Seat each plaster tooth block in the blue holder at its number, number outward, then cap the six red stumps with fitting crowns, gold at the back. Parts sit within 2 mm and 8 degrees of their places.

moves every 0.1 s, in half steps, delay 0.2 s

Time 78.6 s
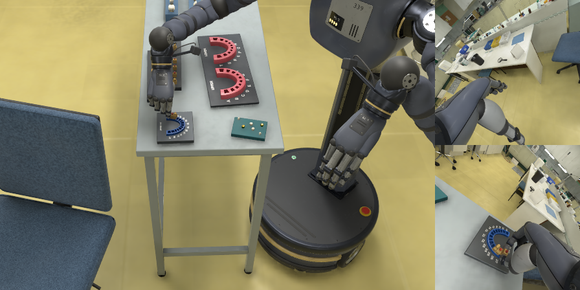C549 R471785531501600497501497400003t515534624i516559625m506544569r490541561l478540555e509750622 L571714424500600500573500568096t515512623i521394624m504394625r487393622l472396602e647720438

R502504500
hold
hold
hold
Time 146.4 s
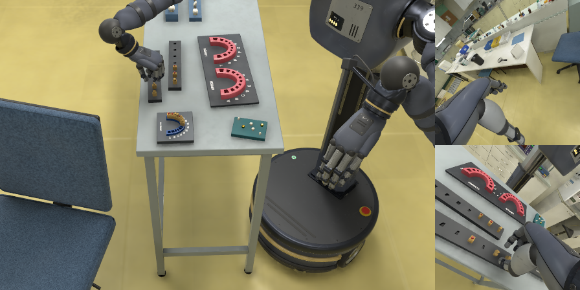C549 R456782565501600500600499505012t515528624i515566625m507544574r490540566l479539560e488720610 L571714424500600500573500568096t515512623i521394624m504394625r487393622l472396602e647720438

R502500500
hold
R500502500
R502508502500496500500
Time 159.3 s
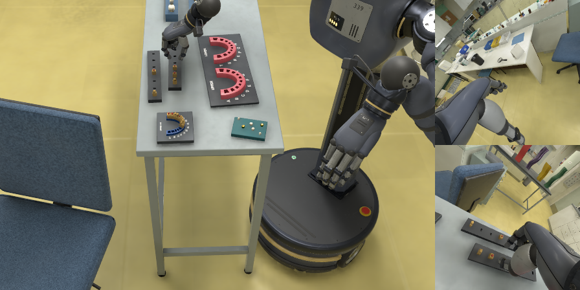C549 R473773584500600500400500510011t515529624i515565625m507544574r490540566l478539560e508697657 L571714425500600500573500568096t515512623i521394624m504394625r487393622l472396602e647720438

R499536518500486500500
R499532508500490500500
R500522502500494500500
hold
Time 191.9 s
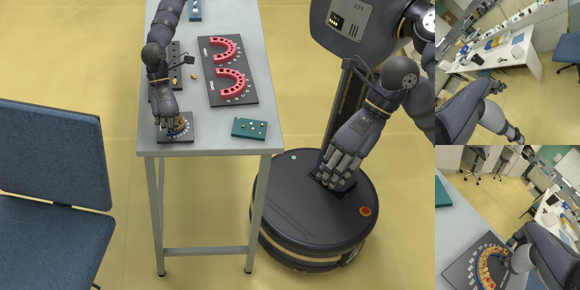C549 R475786516503600493531492405003t515533624i516559626m507544569r490542561l479540555e486711611 L571714424500600500573500568096t515512623i521394624m504394625r487393622l472396602e647720438

R500508500
R500508500
R500504500
hold
hold
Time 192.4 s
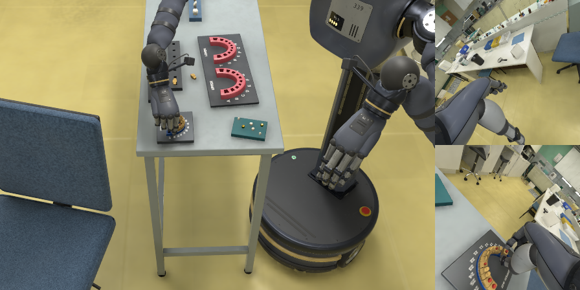C549 R475788516503600493531492405003t515533624i516559626m507544569r490542561l479540555e486712611 L571714424500600500573500568096t515512623i521394624m504394625r487393622l472396602e647720438

Rt500501500i500498499
Rt501500500i500499500
Rt500498500i500502500
Rt500497500i500503500
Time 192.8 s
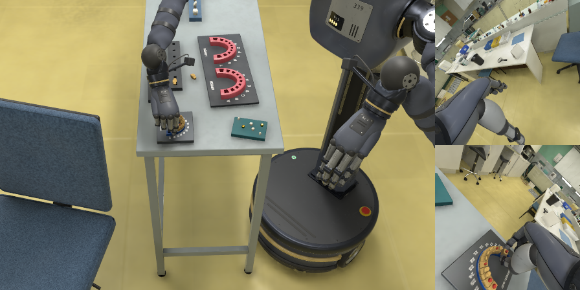C549 R475788516503600493531492405003t515533624i516559626m507544569r490542561l479540555e486712611 L571714424500600500573500568096t515512623i521394624m504394625r487393622l472396602e647720438

Rt500496500i500504500
Ri499506500m500500501r500500501l500500501
Rt500499500m500500502r500500502l500500502
Rm500499503l500499503
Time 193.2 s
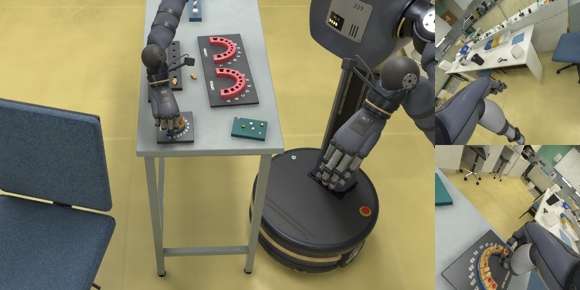C549 R475788516503600493531492405009t515529624i516562626m507544569r490542561l479540555e486712611 L571714424500600500573500568096t515512623i521394624m504394625r487393622l472396602e647720438

Ri500501500m500499503r500500502
Rm500500502r500500502l500499502
Rm500500502
Rt500499501r500499501
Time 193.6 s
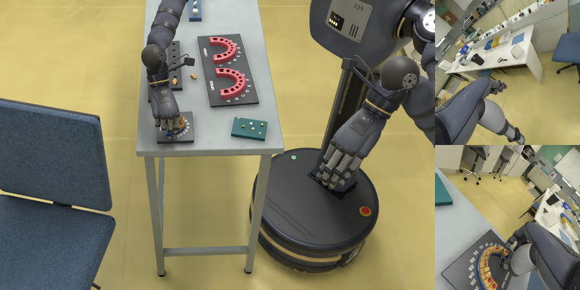C549 R475788516503600493531492405011t515529624i515566626m507543573r490541564l479539558e486712611 L571714424500600500573500568096t515512623i521394624m504394625r487393622l472396602e647720438

Ri500499500r500499501
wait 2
R500486500t500501500
R500470500500502500500e497480506
R500454502504510499500e495464507
R503442505511520496500e495452509
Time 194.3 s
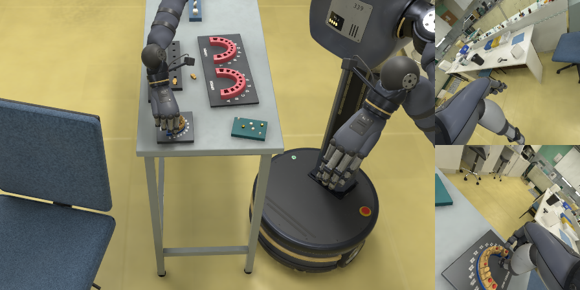C549 R475787516503600493531492405011t515528625i515565626m507543574r490540565l478539559e486712611 L571714424500600500573500568096t515512623i521394624m504394625r487393622l472396602e647720438

R504430513517526497500e496442514
R505422523520530499500
R509422546524532500500
R515426571528532500500
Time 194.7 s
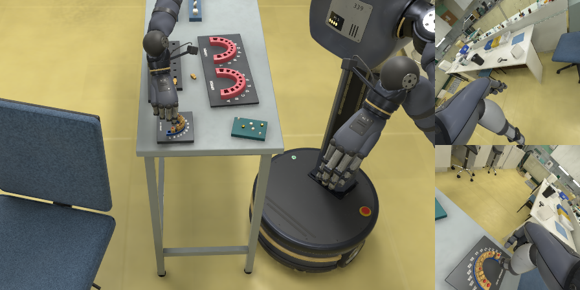C549 R475775517504600499519498402011t515529625i515565626m507543574r490540565l478539559e485702613 L571714424500600500573500568096t515512623i521394624m504394625r487393622l472396602e647720438

R520442594528532500500
R522462609526532502500
R522480617522532499500
R522492619516530498500
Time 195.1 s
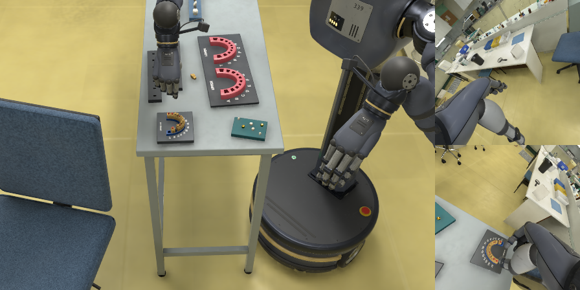C549 R479759535506598519492519402011t515529625i515565626m507543574r490540565l478539559e490690629 L571714424500600500573500568096t515512623i521394624m504394625r487393622l472396602e647720438

R522506619509530497500
R522518619503532496500
R519534610494534497500
R518546596486534496500e599538594
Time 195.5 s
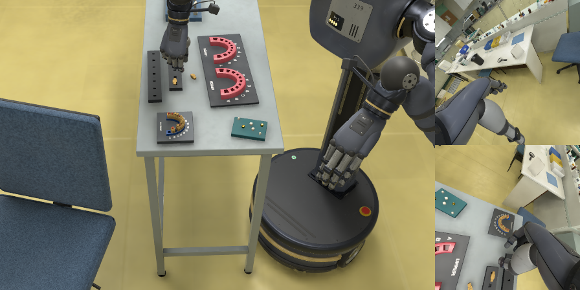C549 R483757558510596525472527408011t515529625i515565626m507543574r490540565l478539559e498693646 L571714424500600500573500568096t515512623i521394624m504394625r487393622l472396602e647720438

R514558577479534495500
R511564560472534496500
R507568546469534493500
R503564531463536490500
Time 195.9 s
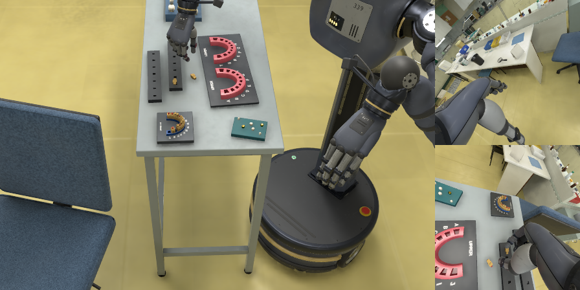C549 R487767578518598512450520416011t515529625i515565626m507543574r490540565l478539559e518701666 L571714425500600500573500568096t515512623i521394624m504394625r487393622l472396602e647720438

R501558518462536486500e528490514
R502552512462534482500e504480503
R498544510468528483500e490484496
R495534507478522486500
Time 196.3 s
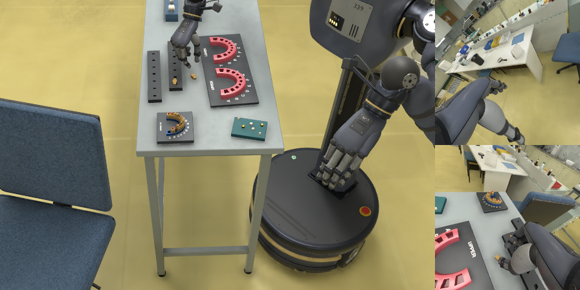C549 R488780584525595481430504429011t515529625i515565626m507543574r490540565l478539559e531702673 L571714425500600500573500568096t515512623i521394624m504394625r487393622l472396602e647720438

R495518503489512492500
hold
hold
hold
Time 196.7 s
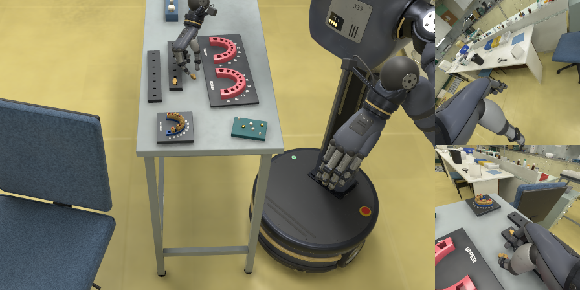C549 R488787585530587460420500440011t515529625i515565626m507543574r490540565l478539559e530702673 L571714424500600500573500568096t515512623i521394624m504394625r487393622l472396602e647720438

hold
hold
R502508500
R502516502498502500500
R500520502
